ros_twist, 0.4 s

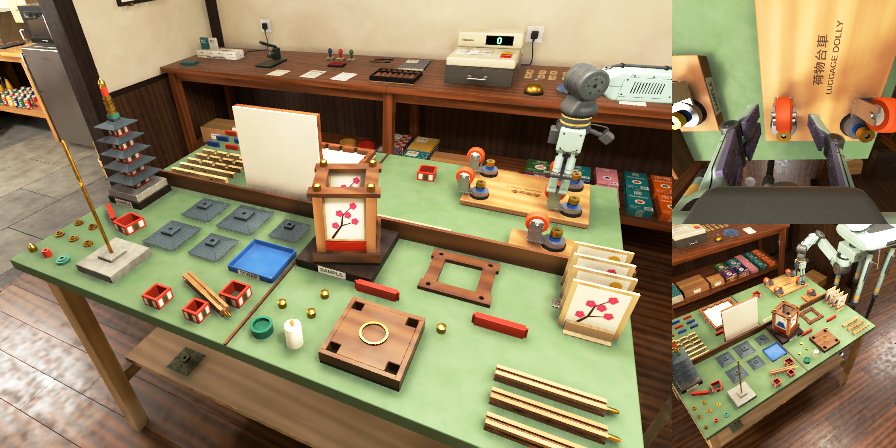R 537 -146 104, 0 0 -100, 15 -99 0, 62. Base. Camera 420 936 642, 51 -66 -56, -81 -58 -5

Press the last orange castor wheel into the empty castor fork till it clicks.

twist: {linear: {x: -0.004, y: 0.001, z: 0.107}, angular: {x: 0.00, y: 0.00, z: 0.00}}
gripper: {position: 0.062}
cmd_vel: {linear: {x: 0.000, y: 0.000}, angular: {z: 0.000}}
